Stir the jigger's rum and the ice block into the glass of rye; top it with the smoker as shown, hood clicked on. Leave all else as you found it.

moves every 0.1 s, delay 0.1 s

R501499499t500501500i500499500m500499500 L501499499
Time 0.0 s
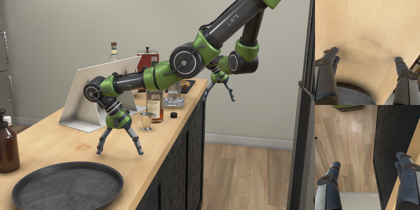C517 R582635727500600500401500514126t500425646i512574647m488574647e593573648 L466635563500600500599500486126t500575645i512426647m488426647e524550536

R498497497501500502500t500509500i500491500m500491500
R495495495503499504500t500512500i500488500m500488500
R487489490506499508500t500511499i500489499m500489499
R479482485510499513500t500510499i500490499m500490499
R471474480513499518500t500511500i500489500m500489500
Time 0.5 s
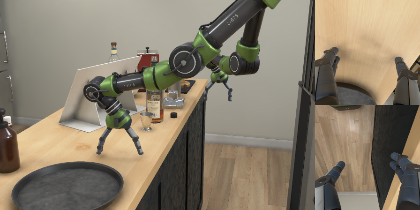C517 R577632725491599507401490513099t500441645i512557646m488557646e594574643 L466635563500600500599500486126t500575645i512426647m488426647e524550536

R465468476514500521500t500512500i500488500m500488500
R460461474514500522500t500512500i500488500m500488500
R456456474514502523500t500501500i500499500m500499500
R453452475513503523500t500511500i500491500m500491500
R451450477512504524500t500505500i500495500m500495500
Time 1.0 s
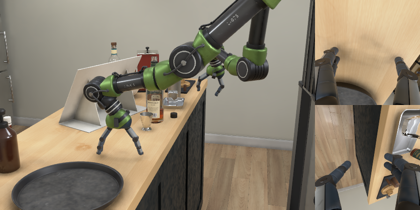C517 R562618717467591524407464510077t500452646i512547647m488547647e599576627 L466635563500600500599500486126t500575645i512426647m488426647e524550536

R450447480510505524500
R450446483510506524500t500511498i500491499m500491499
R450444486509507523500t500499500i500499500m500499500
R450444489508507523500t500498500i500502500m500502500
R451442493507508523500
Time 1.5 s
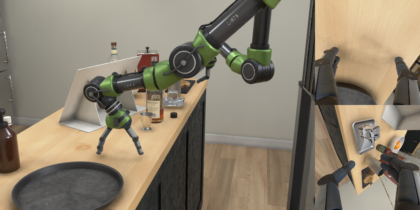C517 R540595711443571541426434510065t500458645i512541646m488541646e601576622 L466635563500600500599500486126t500575645i512426647m488426647e524549536

R451441497506509523500i500502500m500502500
R452441500505510522500
R452441501504511522500
R452440501504511521500
R451441501503511521500
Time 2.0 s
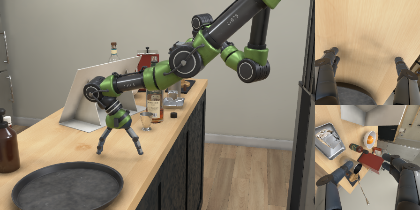C517 R522574712433552553447417514067t500457645i512542646m488542646e597576628 L466635563500600500599500486126t500575645i512426647m488426647e524550536

R450441500502512520500
R449442499500512520500
R446444496499513520500
R444447494497513519500
R440453489495514518500
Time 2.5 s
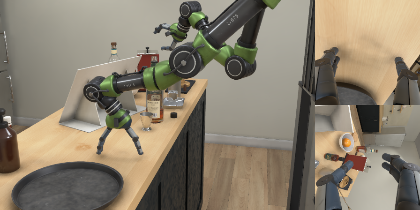C517 R501552713432533566473406520067t500457645i512542646m488542646e584574637 L466635563500600500599500486126t500575645i512426647m488426647e524550536

R437460484492514517500
R433470478490515514500
R431479473487515512500
R430487468485514509500
R431494464483514507500
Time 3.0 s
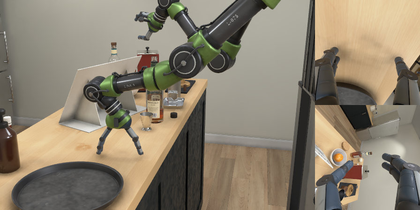C517 R472541705442532575498407538067t500457645i512542646m488542646e564566642 L466635563500600500599500486126t500575645i512426647m488426647e524550536

R433499461481513505500
R434502458480513503500
R437503456478513501500
R439503454478513499500
R443502453477512497500
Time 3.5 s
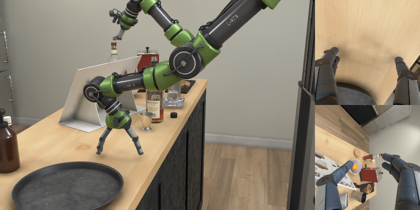C517 R447543689455551573510421561067t500457645i512542646m488542646e543554640 L466635563500600500599500486126t500575645i512426647m488426647e525550536

R447502452477511495500
R452500454477510494500
R457499456477510494500
R466498463480508494500
R476498471485506496500
